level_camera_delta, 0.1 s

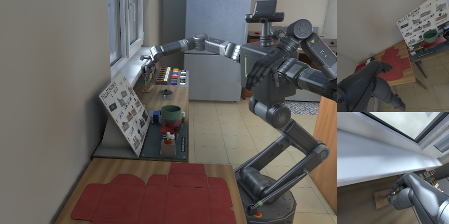R -143 535 2009, 0 100 0, -61 0 79, 0, tips 15 36 124, 16 58 125, 6 44 68, -10 40 60, -21 40 55. L 351 296 1055, 0 100 0, 96 0 28, 96, tips 15 12 123, 21 -106 124, 4 -106 125, -13 -107 122, -28 -104 102. Base. Camera 630, 1 36 93, 100 -2 0

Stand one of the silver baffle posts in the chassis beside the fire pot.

R499487500t501510497i501491497m500500498r500501497l500500498 L500500500 B500500500
